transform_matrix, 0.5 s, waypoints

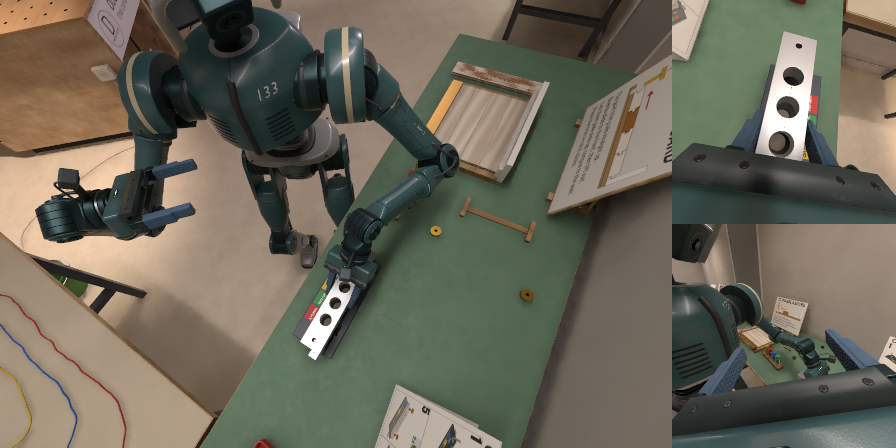R 321 -63 1248, -30 95 -7, 92 31 25, 110. L 443 164 907, 56 -32 -77, -50 -86 0, 54. Base. Camera 597 253 1663, -42 -12 -90, -1 99 -13
right matrix: -0.256 0.918 -0.303 0.321 -0.011 0.310 0.951 -0.063 0.967 0.247 -0.070 1.248; gripper: 0.110
left matrix: 0.663 -0.502 0.556 0.443 -0.385 -0.865 -0.323 0.164 0.643 0.000 -0.766 0.907; gripper: 0.054
base: 0.000 0.000 0.000

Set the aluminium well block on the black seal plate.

right matrix: -0.257 0.918 -0.303 0.321 -0.011 0.310 0.951 -0.063 0.966 0.247 -0.070 1.249
left matrix: 0.661 -0.502 0.557 0.442 -0.384 -0.865 -0.324 0.164 0.645 0.000 -0.764 0.896; gripper: 0.040
